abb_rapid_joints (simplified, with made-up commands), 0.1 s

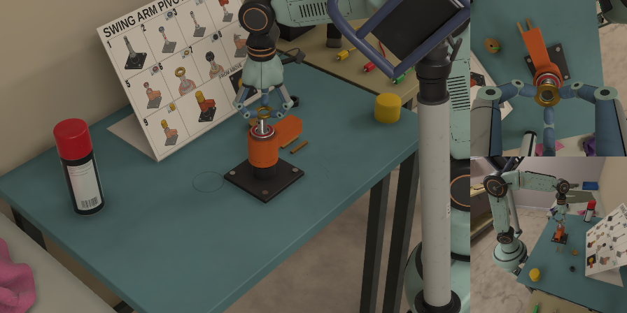R joints -28 2 93 -5 77 -101, 376 181 184, 0 -1 -100, -64 77 -1, 36, tips 0 -28 133, 21 13 133, -21 13 133. Torso joints 247. Base. Camera -506 1112 1104, 56 -53 -63, -72 -70 -5
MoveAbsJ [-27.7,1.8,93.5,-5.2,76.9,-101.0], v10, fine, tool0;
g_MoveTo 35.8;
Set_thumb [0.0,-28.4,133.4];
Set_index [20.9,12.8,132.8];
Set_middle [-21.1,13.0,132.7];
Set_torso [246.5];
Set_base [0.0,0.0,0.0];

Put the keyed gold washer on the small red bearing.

MoveAbsJ [-27.8,1.7,94.2,-5.1,75.9,-100.5], v30, fine, tool0;
g_MoveTo 21.1;
Set_thumb [0.0,-17.9,127.9];
Set_index [10.0,5.8,126.5];
Set_middle [-10.1,6.0,125.7];
Set_base [0.2,0.1,0.0];
